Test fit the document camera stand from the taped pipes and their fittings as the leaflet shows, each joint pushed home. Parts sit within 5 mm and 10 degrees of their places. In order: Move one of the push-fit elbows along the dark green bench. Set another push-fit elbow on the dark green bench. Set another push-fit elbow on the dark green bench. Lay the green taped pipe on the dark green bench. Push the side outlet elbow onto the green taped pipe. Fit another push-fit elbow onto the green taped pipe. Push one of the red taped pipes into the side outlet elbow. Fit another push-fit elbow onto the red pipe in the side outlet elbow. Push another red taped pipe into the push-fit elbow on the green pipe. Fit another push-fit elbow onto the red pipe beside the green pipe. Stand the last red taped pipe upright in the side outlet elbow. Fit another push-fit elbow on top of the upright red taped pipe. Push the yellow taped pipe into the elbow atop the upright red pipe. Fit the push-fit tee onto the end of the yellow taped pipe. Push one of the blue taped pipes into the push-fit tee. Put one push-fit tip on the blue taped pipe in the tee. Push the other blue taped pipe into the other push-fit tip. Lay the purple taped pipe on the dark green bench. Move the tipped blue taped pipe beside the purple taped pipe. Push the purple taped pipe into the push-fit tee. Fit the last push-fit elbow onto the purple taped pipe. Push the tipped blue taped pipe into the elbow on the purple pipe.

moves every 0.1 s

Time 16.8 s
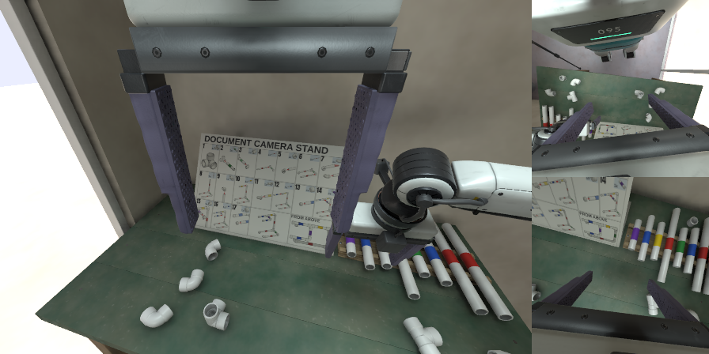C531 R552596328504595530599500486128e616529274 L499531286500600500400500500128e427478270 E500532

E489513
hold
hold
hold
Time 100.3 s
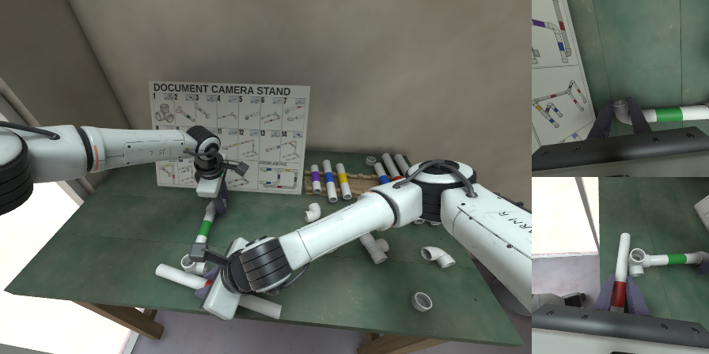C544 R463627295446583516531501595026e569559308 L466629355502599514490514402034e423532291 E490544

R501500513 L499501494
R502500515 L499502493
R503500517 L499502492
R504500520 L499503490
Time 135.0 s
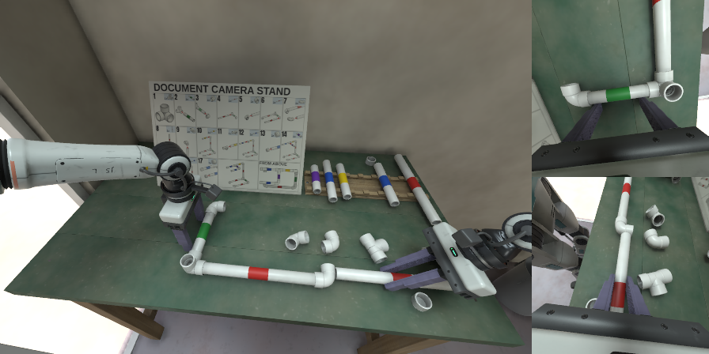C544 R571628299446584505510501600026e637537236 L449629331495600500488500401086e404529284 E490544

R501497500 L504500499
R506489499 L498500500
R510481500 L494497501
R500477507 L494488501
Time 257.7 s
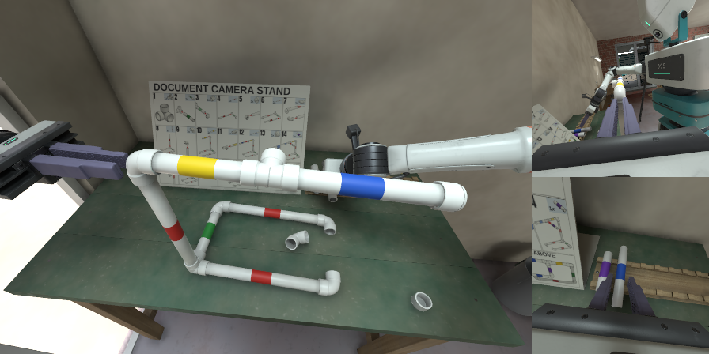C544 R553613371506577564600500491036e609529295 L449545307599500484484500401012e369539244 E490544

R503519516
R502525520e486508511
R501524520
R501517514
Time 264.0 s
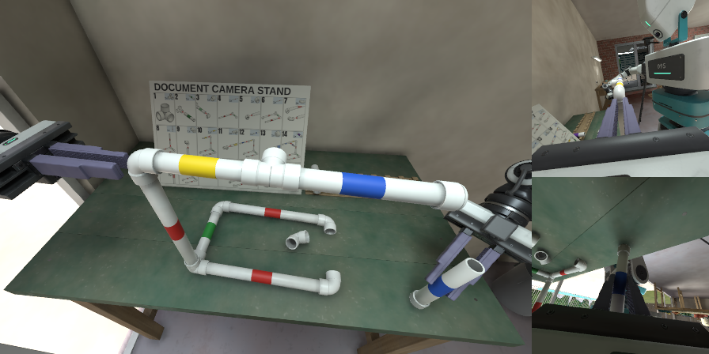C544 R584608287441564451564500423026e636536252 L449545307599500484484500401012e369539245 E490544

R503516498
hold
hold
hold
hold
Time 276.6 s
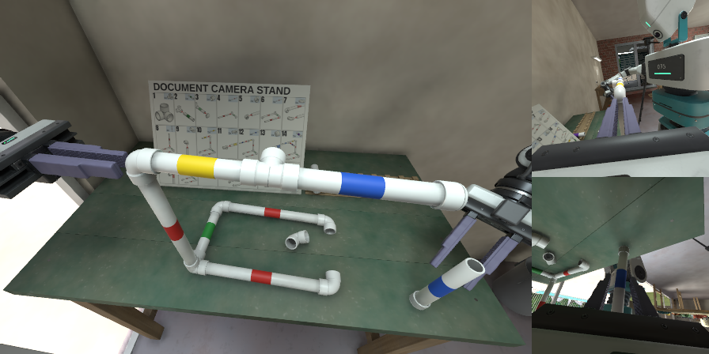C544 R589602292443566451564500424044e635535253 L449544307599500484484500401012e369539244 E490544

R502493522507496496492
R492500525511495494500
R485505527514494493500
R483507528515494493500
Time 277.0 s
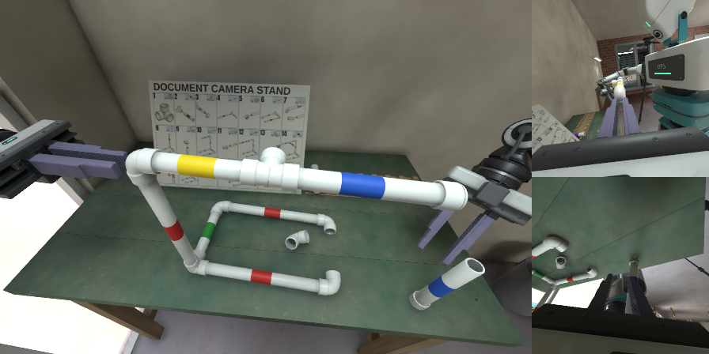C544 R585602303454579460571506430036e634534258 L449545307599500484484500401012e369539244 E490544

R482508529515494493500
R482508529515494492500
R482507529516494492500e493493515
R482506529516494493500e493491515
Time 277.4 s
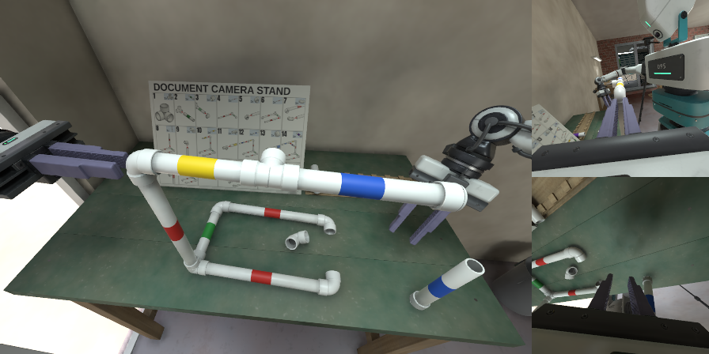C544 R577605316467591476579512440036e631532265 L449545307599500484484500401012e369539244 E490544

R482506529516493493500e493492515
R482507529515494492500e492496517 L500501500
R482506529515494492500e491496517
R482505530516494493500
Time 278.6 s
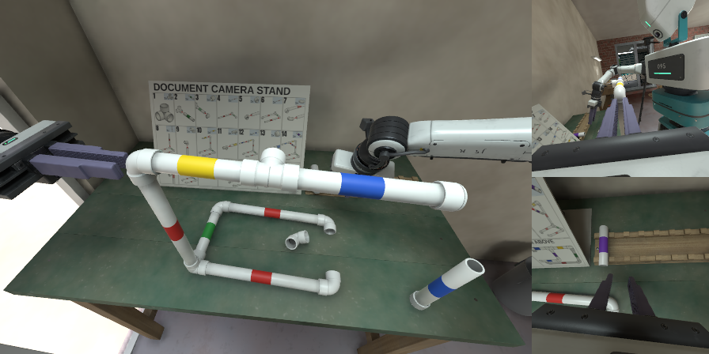C544 R552612356500592539597509477036e614526291 L449545307599500484484500401012e369539244 E490544

R481501530516494492500
R481502530516493493500
R482502529515493493500
R485501523512495494500
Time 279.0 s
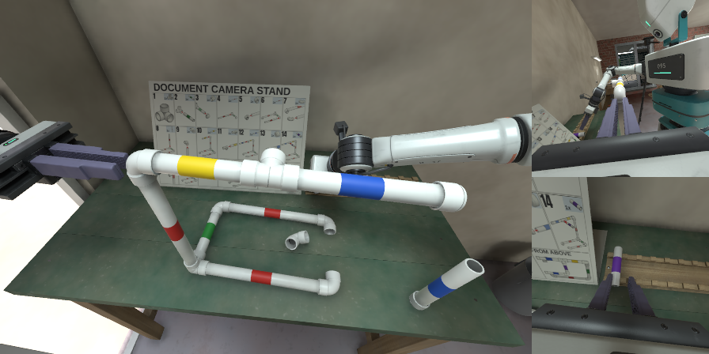C544 R544613369505581559599502488036e604528299 L449545307599500484484500401012e369539244 E490544

R488500516509497496500
R494500508505498498500
hold
hold
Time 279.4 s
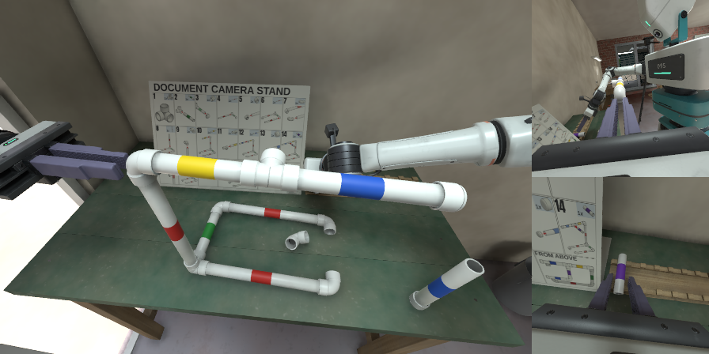C544 R542613372506577564600500490036e600530302 L449545307599500484484500401012e369539244 E490544

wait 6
R501501500
hold
hold
hold
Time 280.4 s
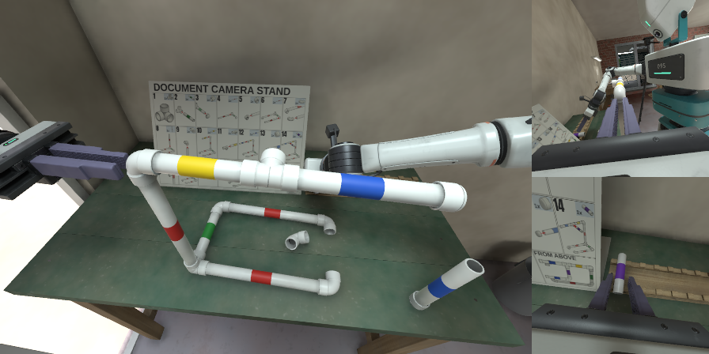C544 R542613372506577564600500490036e600530301 L449545307599500484484500401012e369539244 E490544

R501509508e495502503
R502519516e490505506
R502524521e488511507 Le500498500
R501524521
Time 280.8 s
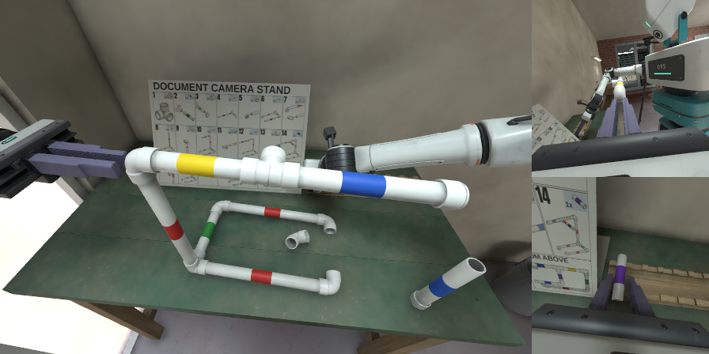C544 R543619378506577564600500490036e597532303 L449545307599500484484500401012e369539244 E490544

R501518515
R500510508
R500503504
hold
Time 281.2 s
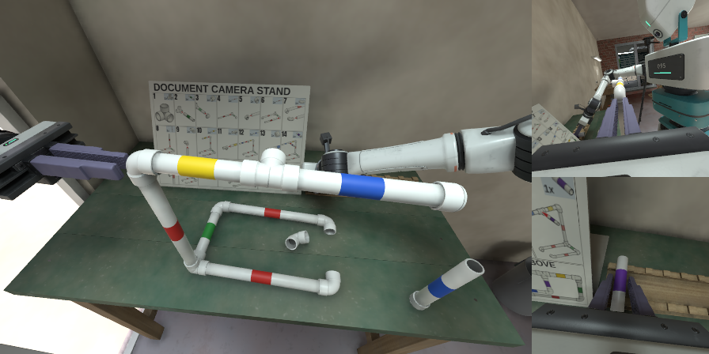C544 R543625383506577564600500490036e594536305 L449545307599500484484500401012e369539244 E490544

hold
R500500499500500500464
hold
hold
hold
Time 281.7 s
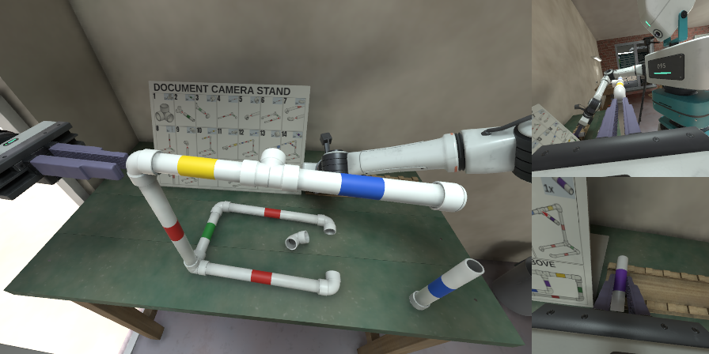C544 R543625382506577564600500490026e594536305 L449545307599500484484500401012e369539244 E490544

hold
R500495500
R500489500
R500479500
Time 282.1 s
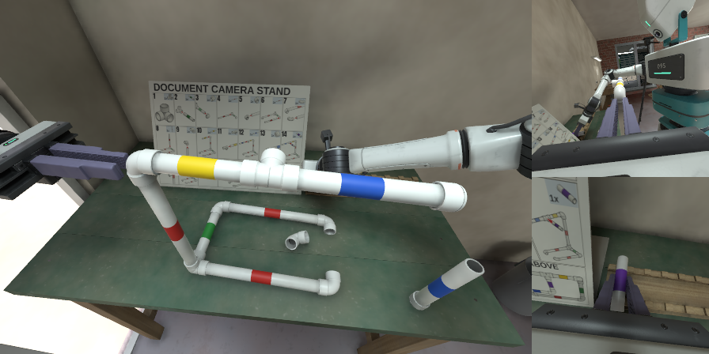C544 R543622382506577564600500490026e595535305 L449545307599500484484500401012e369539244 E490544

R502471498499501501500
R505471489496503503500e513481492
R508475482493505506500e517483489
R511479475491508508500e520486486
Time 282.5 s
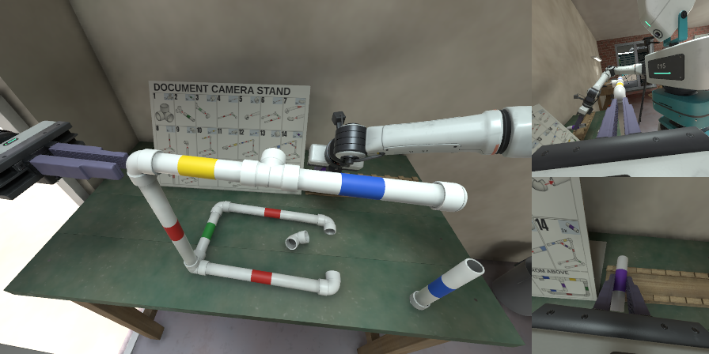C544 R546610377504581558599506484026e601528301 L449545307599500484484500401012e369539244 E490544

R513482470489509510500e524488482
R514484468488509510500e525492480
R514483468488510511500e524494479
R514483468488510511500e524495477
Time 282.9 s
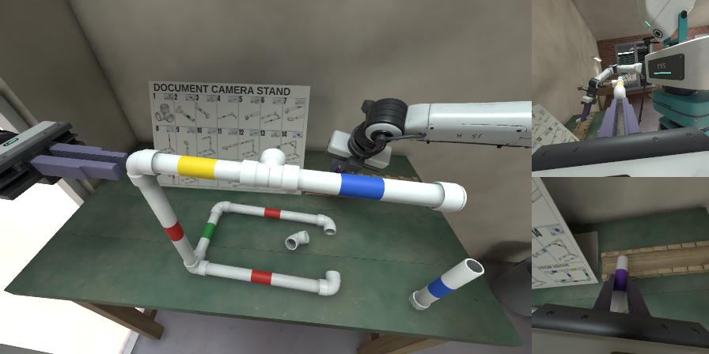C544 R552602362497590543593518468026e612524292 L449545307599500484484500401012e369539244 E490544

R514482468488509510500
R514481468488509510500
R514481468487510510500
R513481468487510511500
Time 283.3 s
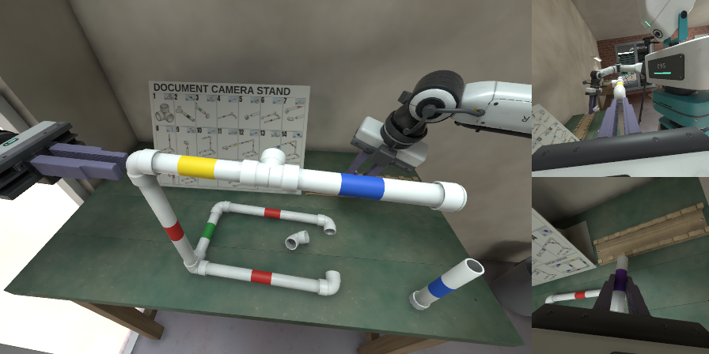C544 R558593348487595527584525452026e621523281 L449545307599500484484500401012e369539244 E490544

R513480468488510511500
R514479468488509510500
R513478468488509510500
R513478468488510510500
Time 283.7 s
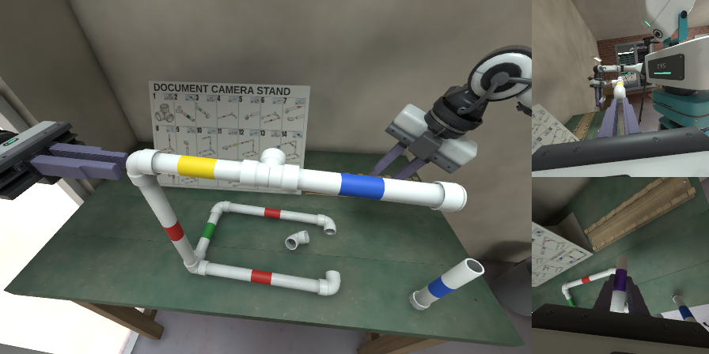C544 R563584334474596513571528436026e629526270 L449545307599500484484500401012e369539244 E490544

R513477469487510510500
R513478469487509511500
R513479469488509511500
R513482469488510510500
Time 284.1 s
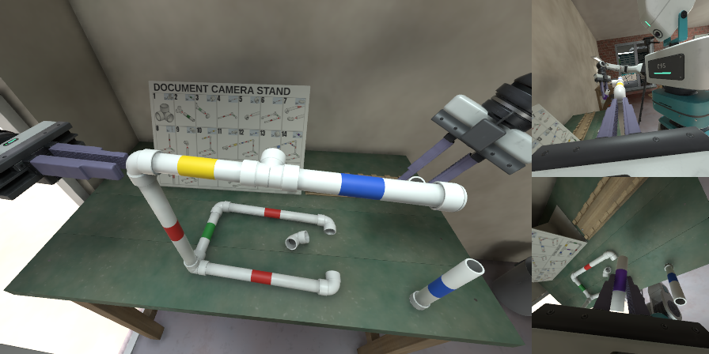C544 R569574320460592501556526421026e634530258 L449545307599500484484500401012e369539244 E490544

R513484469488510510500
R513486470487509510500
R513487470487509510500
R513489470488509511500e502519474
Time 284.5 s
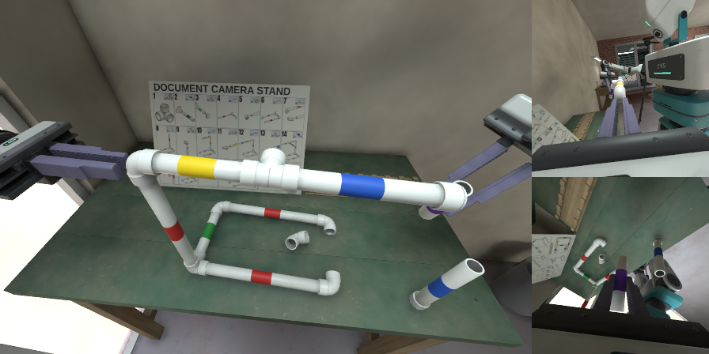C544 R575568306445583492540518410026e636535246 L449545307599500484484500401012e369539244 E490544

R512490470488509511500e502520473
R512490470488509510500
R513490470488509510500
R512491472489509510500
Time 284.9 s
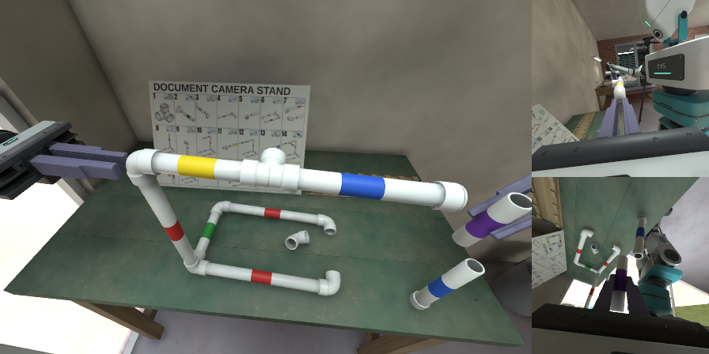C544 R580563293431571488524507403026e636544234 L449545307599500484484500401012e369539244 E490544

R511494475490508509500
R507503483493504506500
R503511492496502503500
R501509498
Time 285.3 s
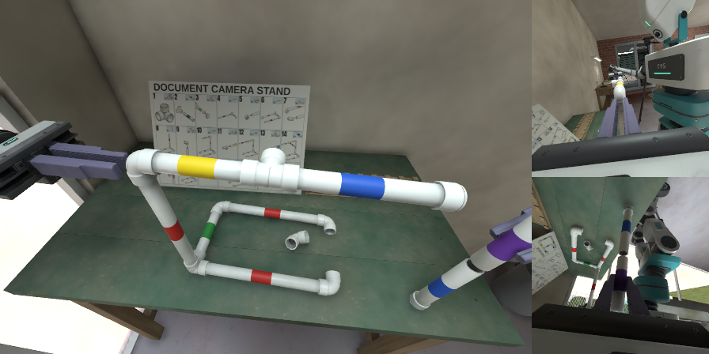C544 R583565286424564487517500401026e635547225 L449545307599500484484500401012e369539244 E490544

hold
hold
hold
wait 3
R500502501
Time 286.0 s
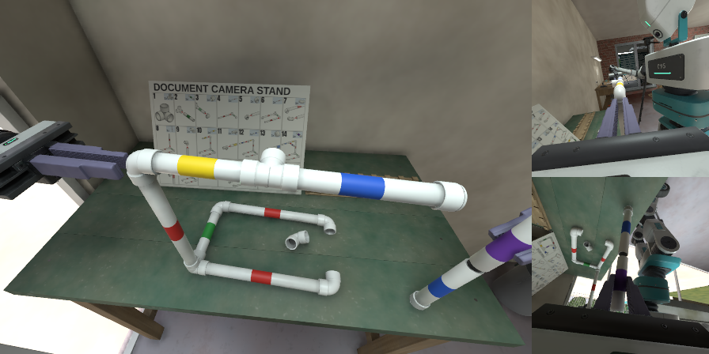C544 R583565287424564487517500401026e635547225 L449545307599500484484500401012e369539244 E490544

R501505501
R501507501
R501508500
R500506500
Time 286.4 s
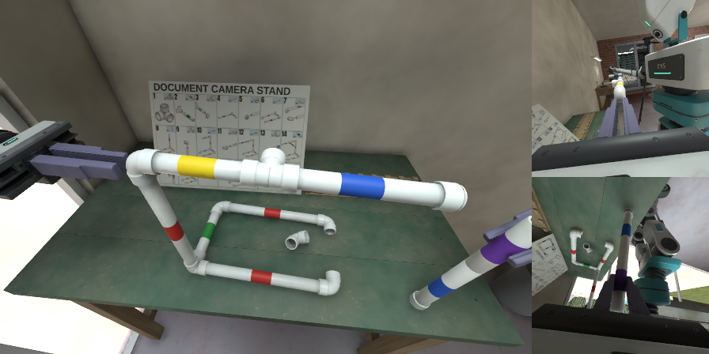C544 R583568287424564487517500401026e635547224 L449545307599500484484500401012e369539244 E490544

R500505500500499499500
R500506500
R500507500
R500509500
R500510500
R500511500
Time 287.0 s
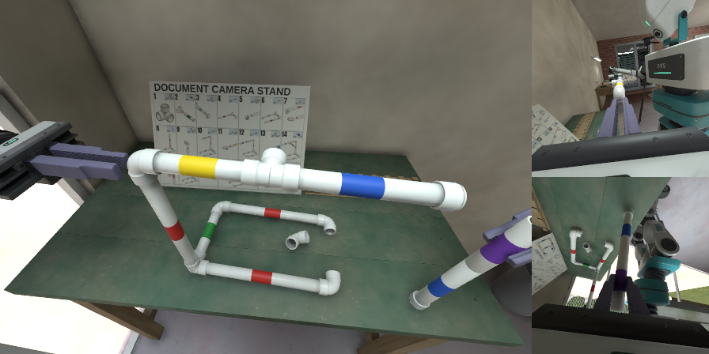C544 R583568287424564486518500402026e635547225 L449545307599500484484500401012e369539245 E490544

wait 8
R500512500
hold
R501513500
hold
R500514500
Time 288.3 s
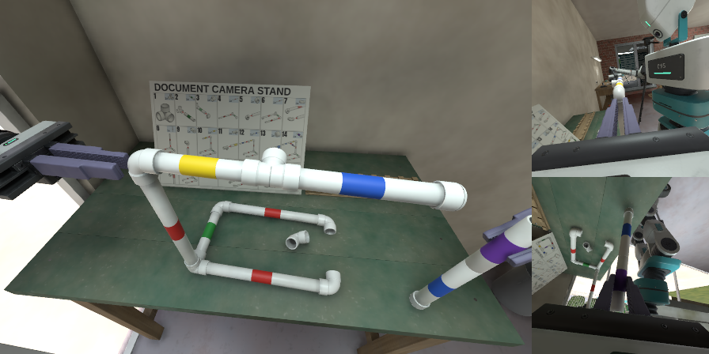C544 R583568287424563486518500402026e635547225 L449545307599500484484500401012e369539245 E490544

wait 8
R501515500
hold
R501516500
hold
R501517500
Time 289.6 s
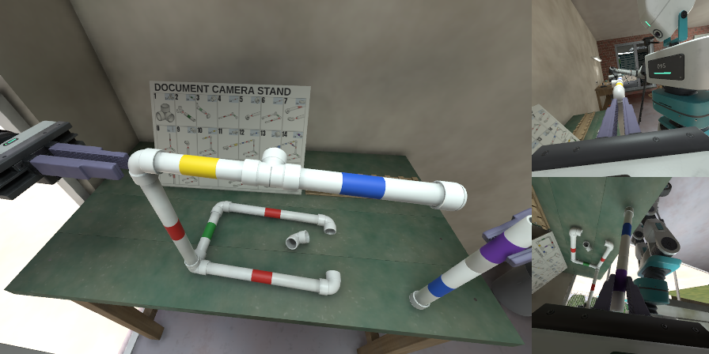C544 R583568287423563486518501402026e636547225 L449545307599500484484500401012e369539245 E490544

R501518500500501497500
R501519500
hold
hold
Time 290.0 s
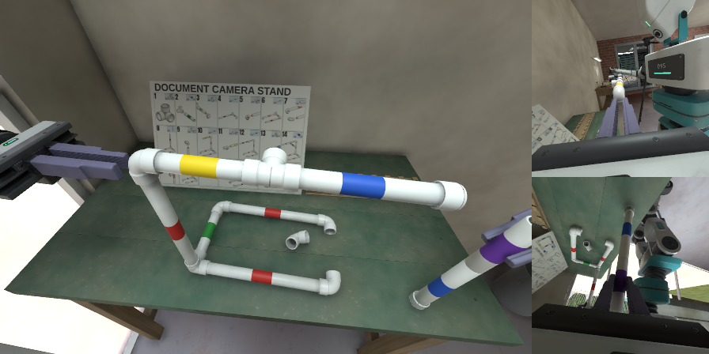C544 R583568287422562486518501402026e635547225 L449545307599500484484500401012e369539245 E490544

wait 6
R501517501
R501516501
R501513500
R501510500
R501507500
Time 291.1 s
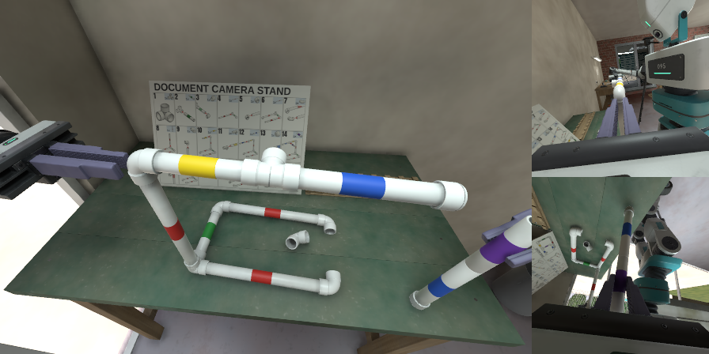C544 R583568287423562487518501402026e635547224 L449545307599500484484500401012e369539245 E490544

R501503500
R501496500e500501503
R501489500e500502505
R500486500e501498505
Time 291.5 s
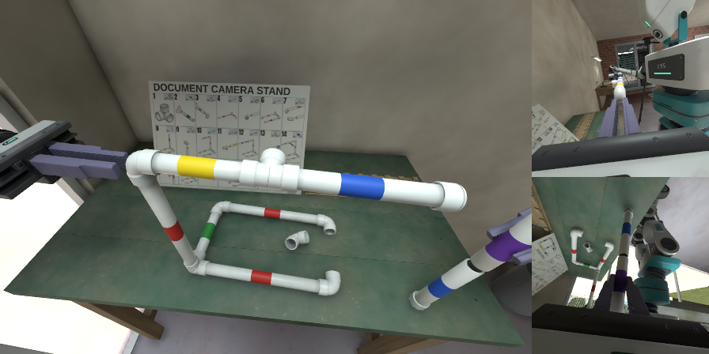C544 R583565287425565487517500402026e635548225 L449545307599500484484500401012e369539244 E490544

R499489500
R499494500501498500500
R500497500504495500500
R499497499508492501500
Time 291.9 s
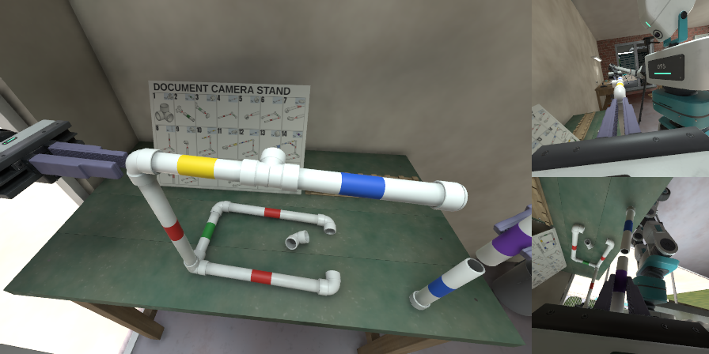C544 R583562287426565486523504403026e635546227 L449545307599500484484500401012e369539244 E490544

R498497499510490501500
R498497499512488500500
R499497499513487500500
R498497499513487500500
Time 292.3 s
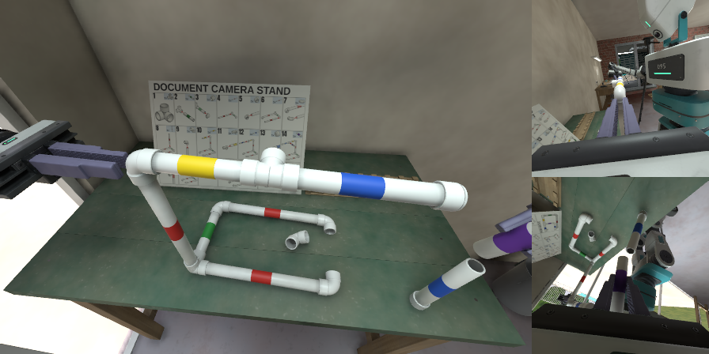C544 R582561286428568485540522411026e636546228 L449545307599500484484500401012e369539244 E490544

R498497500513487500500
R498496500512487500500
R499496499512487501500
R499497499513487501500
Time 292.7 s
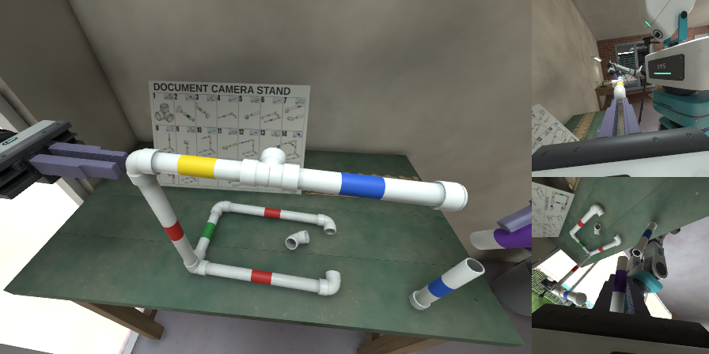C544 R581559286431571484557538427026e636546231 L449545307599500484484500401012e369539244 E490544

R498497500513487500500
R498496500513487500500
R498496500513487500500
R498497500513487500500
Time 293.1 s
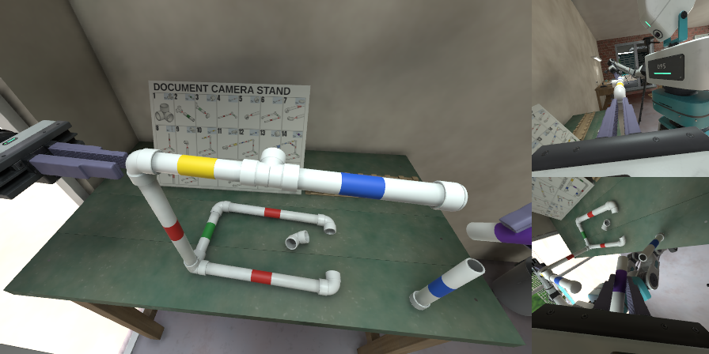C544 R581557286435574485570551449026e636545232 L449545307599500484484500401012e369539244 E490544

R498496500512487501500
R499496500512487501500
R499496500513487500500
R498496499513487500500
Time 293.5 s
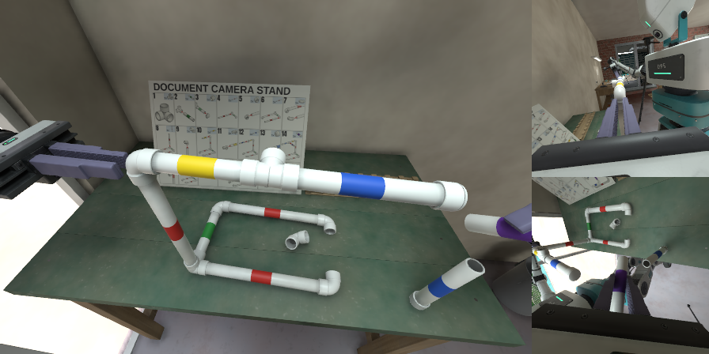C544 R580555286437577487577559475026e636545234 L449545307599500484484500401012e369539244 E490544

R498496500513487500500
R498496500512487501500
R498496500512487501500
R498496500513487500500
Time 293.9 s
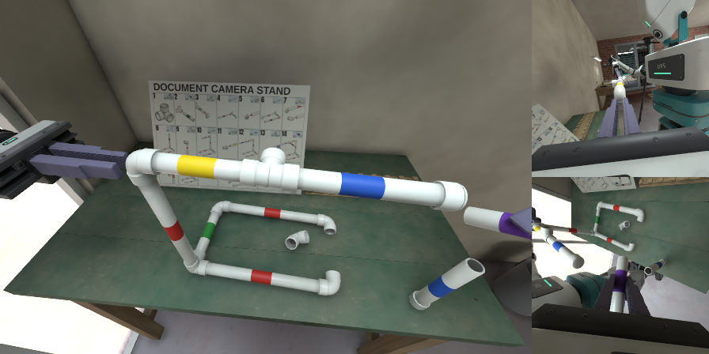C544 R579554286439579489579561503026e636545235 L449545307599500484484500401012e369539244 E490544

R498496500513487500500
R498496501513487500500
R498496501513487501500
R498496500512487501500e499504504
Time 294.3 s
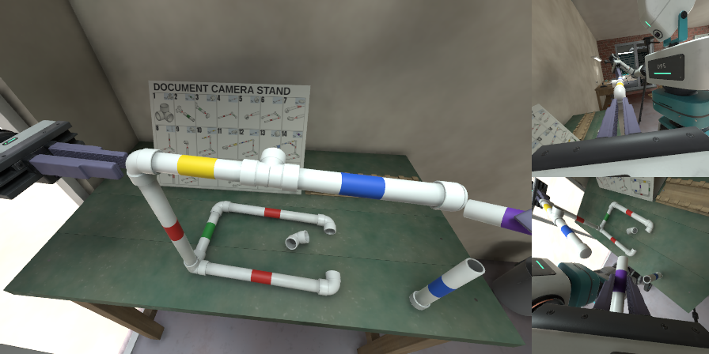C544 R578552286441580493575558532026e636545236 L449545307599500484484500401012e369539244 E490544

R498496500512487500500
R498496501513487500500
R498496500513487500500
R498496500513487501500
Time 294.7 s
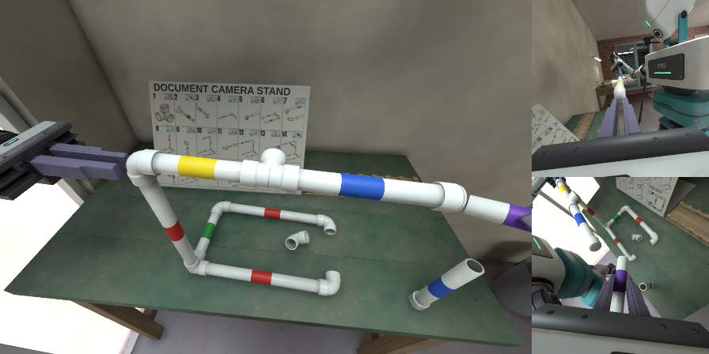C544 R577550286442582498566549557026e636547237 L449545307599500484484500401012e369539244 E490544

R498496500512487501500
R498495500512487500500
R497495501513487500500
R497496501513487500500
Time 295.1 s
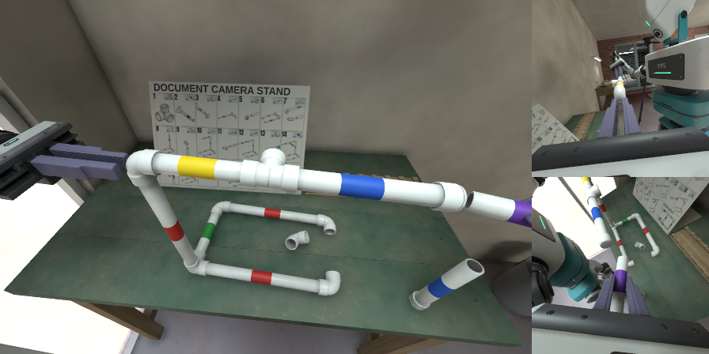C544 R576548287442581502552535578026e636547237 L449545307599500484484500401012e369539244 E490544

R498496500513487501500
R498495500513487501500
R497495500512487500500
R497495500512487500500
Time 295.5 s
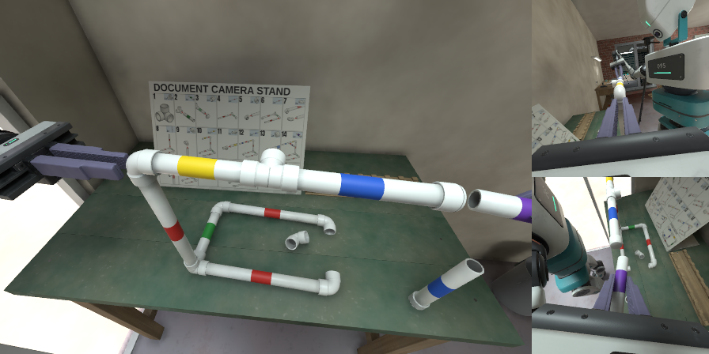C544 R575546287441580506535519592026e636548237 L449545307599500484484500401012e369539244 E490544

R497495501513487500500
R497496501513488500500
R495496501511489501500
R490497501507492501500
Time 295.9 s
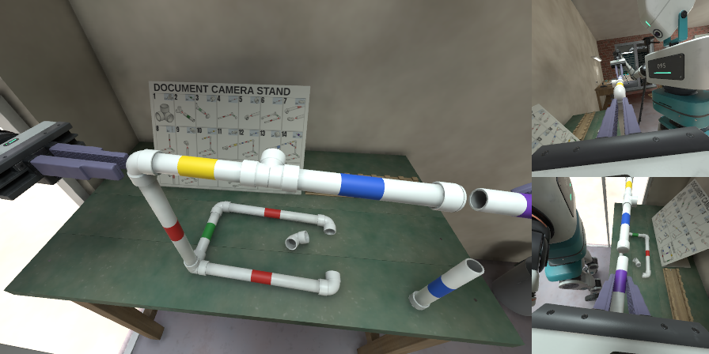C544 R573544287439579510518502598026e635549237 L449545307599500484484500401012e369539244 E490544

R486499502503496500500
R490500502
R496500500
hold
